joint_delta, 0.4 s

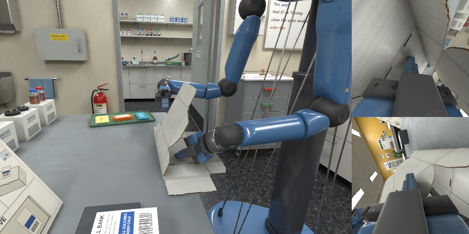R joints 17 6 89 76 -103 1, 470 -117 922, 8 96 -26, -2 -26 -97, 0. L joints 0 -17 102 50 -55 21, 439 76 796, 53 -63 -57, 36 -44 82, 0. Torso joints 682. Base. Camera 562 738 1152, -15 -94 -30, -99 15 2

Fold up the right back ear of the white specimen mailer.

R494631309495588462500 L498499496490500507501
